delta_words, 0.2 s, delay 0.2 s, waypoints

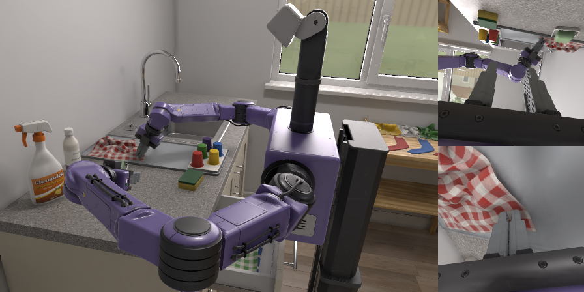R -296 622 1279, -46 88 11, 85 48 -21, 5. L -229 473 836, 21 41 89, -97 0 23, 40. Base. Camera 1555, 2 41 91, 100 -4 0

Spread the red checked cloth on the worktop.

R right 5 up 13 near 2 tipnear 5 cw 8 tipright 9 open 45 L left 1 away 2 tipaway 0 B500500500
